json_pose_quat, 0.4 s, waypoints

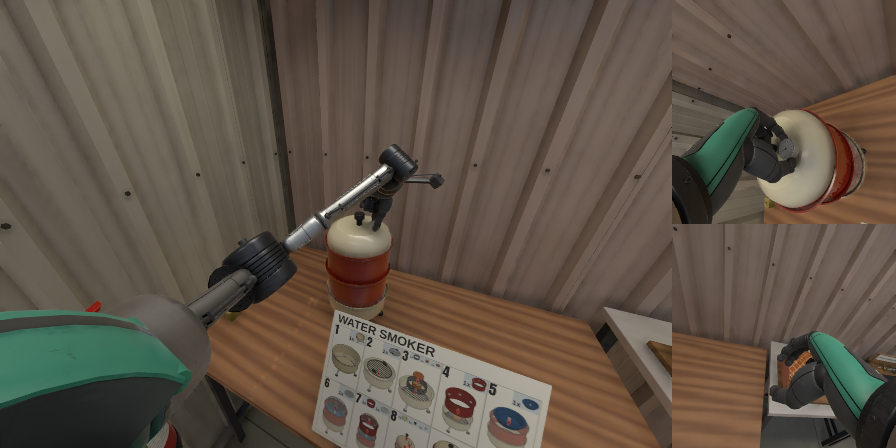R 533 -422 404, 32 31 -90, 94 -20 27, 40, tips 15 19 124, 23 74 126, 6 74 125, -10 40 66, -21 39 59. L 636 260 394, -8 16 -98, -85 -52 -2, 16, tips 15 -26 124, 16 -69 125, 6 -45 63, -10 -43 56, -22 -42 50. Base. Head 32 26. Camera 94 48 692, 75 47 -46, 53 -85 -2
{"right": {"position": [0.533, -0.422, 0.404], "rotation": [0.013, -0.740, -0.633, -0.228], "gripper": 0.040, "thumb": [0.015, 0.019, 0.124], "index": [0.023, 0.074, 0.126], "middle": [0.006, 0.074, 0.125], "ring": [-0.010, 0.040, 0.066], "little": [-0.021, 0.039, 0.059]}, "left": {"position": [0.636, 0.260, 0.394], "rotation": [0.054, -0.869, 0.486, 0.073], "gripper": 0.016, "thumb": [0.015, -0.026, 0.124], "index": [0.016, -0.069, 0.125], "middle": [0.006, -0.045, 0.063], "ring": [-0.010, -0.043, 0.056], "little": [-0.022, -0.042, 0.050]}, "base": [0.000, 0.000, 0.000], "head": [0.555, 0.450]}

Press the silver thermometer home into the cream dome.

{"right": {"position": [0.534, -0.421, 0.404], "thumb": [0.015, 0.018, 0.124]}, "left": {"position": [0.636, 0.260, 0.395], "rotation": [0.051, -0.869, 0.486, 0.077], "gripper": 0.002, "thumb": [0.018, -0.052, 0.115], "index": [0.020, -0.041, 0.116], "middle": [0.006, -0.045, 0.062], "ring": [-0.010, -0.043, 0.055], "little": [-0.021, -0.042, 0.050]}}
